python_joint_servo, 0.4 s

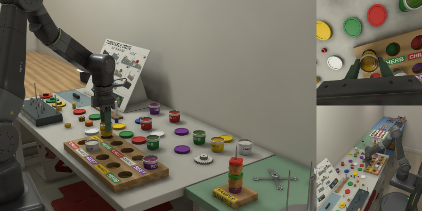R joints -28 29 98 0 53 33, 461 143 74, 0 0 -100, -8 -100 0, 47. Torso joints 433. Base. Camera -24 -1276 629, 42 85 -31, 89 -45 -2
arm.servo_j([-0.497, 0.501, 1.717, -0.003, 0.921, 0.575])
arm.gripper.move(0.047)
torso.move(0.433)
base.move(0.000, 0.000, 0.000)

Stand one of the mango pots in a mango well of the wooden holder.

arm.servo_j([-0.496, 0.543, 1.741, -0.003, 0.854, 0.575])
arm.gripper.move(0.045)
